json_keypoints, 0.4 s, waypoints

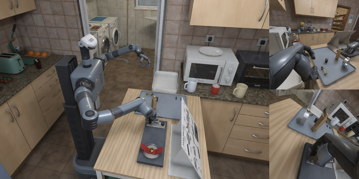R 538 -194 54, -1 0 -100, 38 93 0, 22, tips 16 28 123, 25 64 125, 6 68 124, -13 40 59. L 463 324 222, -1 -66 -75, -98 17 -13, 12, tips 17 -26 108, 26 -66 109, 6 -44 74, -13 -40 66. Base. Camera 551 -1178 1005, -10 82 -56, 99 12 0
{"right": {"points": [539.3, -194.2, 174.4, 530.4, -213.8, 54.5, 546.2, -175.1, 54.3], "thumb": [16.4, 27.6, 123.3], "index": [25.0, 63.6, 124.6], "middle": [5.6, 68.2, 124.4], "ring": [-13.3, 40.4, 59.0]}, "left": {"points": [464.1, 403.1, 312.8, 447.0, 327.0, 220.1, 478.7, 321.6, 224.5], "thumb": [17.4, -26.1, 108.1], "index": [25.7, -66.1, 108.9], "middle": [5.6, -44.1, 74.4], "ring": [-13.1, -40.4, 66.3]}, "base": [0.0, 0.0, 0.000]}

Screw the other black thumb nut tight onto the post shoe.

{"right": {"points": [542.5, -197.1, 175.7, 550.9, -221.0, 55.9, 533.4, -174.9, 55.6], "thumb": [16.4, 23.6, 123.3], "index": [25.0, 66.6, 124.6], "middle": [5.6, 70.0, 123.4], "ring": [-13.4, 40.3, 59.0]}, "left": {"points": [464.9, 402.8, 312.5, 447.8, 326.7, 219.9, 479.4, 321.3, 224.2], "thumb": [17.4, -26.2, 108.1], "index": [25.3, -66.2, 108.8], "middle": [5.6, -44.1, 74.6], "ring": [-13.3, -40.0, 65.8]}}
